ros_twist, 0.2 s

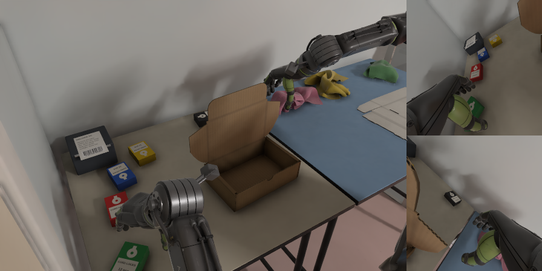R 524 -206 130, 9 -2 -100, 98 -20 10, 72, tips 15 4 125, 21 91 125, 4 90 126, -13 91 122, -28 93 108. L 491 349 71, 7 0 -100, -100 -1 -7, 79, tips 15 0 124, 21 -94 126, 4 -94 125, -12 -94 122, -28 -94 108. Base. Camera 121 574 616, 55 -60 -59, -75 -66 -3

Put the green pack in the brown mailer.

right_twist: {linear: {x: 0.000, y: 0.000, z: 0.000}, angular: {x: 0.00, y: 0.00, z: 0.00}}
right_gripper: {position: 0.072}
right_thumb: {thumb_x: 0.000, thumb_y: 0.000, thumb_z: 0.000}
right_index: {index_x: 0.000, index_y: 0.000, index_z: 0.000}
right_middle: {middle_x: 0.000, middle_y: 0.000, middle_z: 0.000}
right_ring: {ring_x: 0.000, ring_y: 0.000, ring_z: 0.000}
right_little: {little_x: 0.000, little_y: 0.000, little_z: 0.000}
left_twist: {linear: {x: 0.014, y: 0.079, z: -0.016}, angular: {x: -0.01, y: 0.09, z: 0.70}}
left_gripper: {position: 0.075}
left_thumb: {thumb_x: 0.000, thumb_y: 0.000, thumb_z: 0.000}
left_index: {index_x: 0.002, index_y: 0.011, index_z: 0.000}
left_middle: {middle_x: 0.000, middle_y: 0.008, middle_z: 0.000}
left_ring: {ring_x: 0.000, ring_y: 0.000, ring_z: 0.000}
left_little: {little_x: 0.000, little_y: 0.000, little_z: 0.000}
cmd_vel: {linear: {x: 0.000, y: 0.000}, angular: {z: 0.00}}
